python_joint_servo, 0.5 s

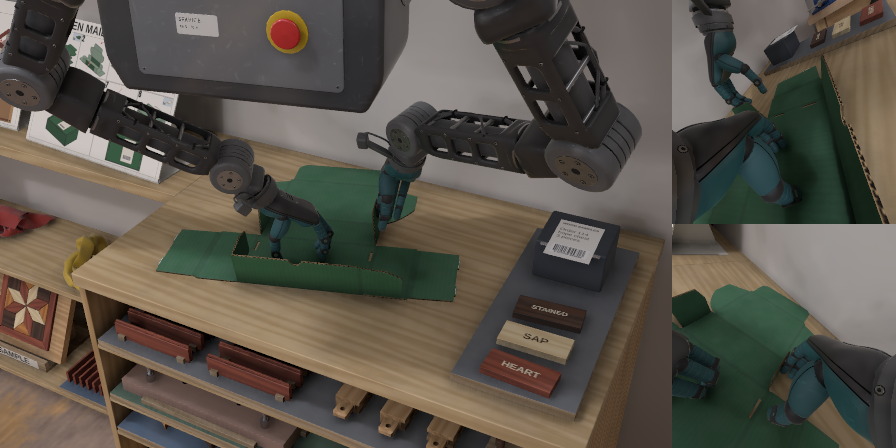R joints 18 32 -64 97 19 -55 55, 377 -59 67, -28 13 -95, 95 21 -25, 52, tips 15 13 125, 21 80 126, 4 80 125, -12 81 122. L joints 21 42 -83 97 16 -24 19, 290 75 17, 0 -1 -100, -50 87 -1, 62, tips 15 -8 124, 21 -85 125, 4 -86 125, -12 -86 122. Torso joints 717. Base. Camera -904 -357 897, 81 24 -54, 28 -96 -2
right.servo_j([0.312, 0.566, -1.123, 1.701, 0.324, -0.963, 0.957])
right.gripper.move(0.052)
right.move_thumb(0.015, 0.013, 0.125)
right.move_index(0.021, 0.080, 0.126)
right.move_middle(0.004, 0.080, 0.125)
right.move_ring(-0.012, 0.081, 0.122)
left.servo_j([0.358, 0.735, -1.454, 1.697, 0.283, -0.415, 0.336])
left.gripper.move(0.062)
left.move_thumb(0.015, -0.008, 0.124)
left.move_index(0.021, -0.085, 0.125)
left.move_middle(0.004, -0.086, 0.125)
left.move_ring(-0.012, -0.086, 0.122)
torso.move(0.717)
base.move(0.000, 0.000, 0.000)

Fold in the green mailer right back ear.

right.servo_j([0.412, 0.393, -1.265, 1.563, 0.236, -1.065, 0.838])
right.move_index(0.022, 0.080, 0.125)
left.servo_j([0.362, 0.713, -1.467, 1.654, 0.295, -0.408, 0.330])
left.gripper.move(0.065)
left.move_thumb(0.015, -0.014, 0.124)
left.move_index(0.021, -0.086, 0.125)
left.move_middle(0.002, -0.104, 0.127)
torso.move(0.716)
